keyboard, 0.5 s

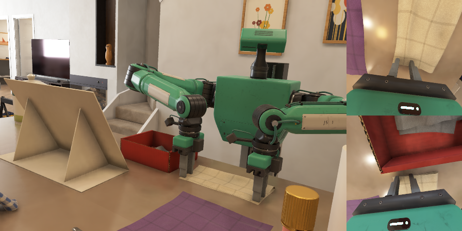R 62 351 854, -1 100 0, 58 0 82, 28. L 253 352 721, 0 100 0, 59 0 81, 28. Base. Camera 1286, 1 20 98, 100 -6 0

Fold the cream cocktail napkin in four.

R> a1 r5 s1 L> r5
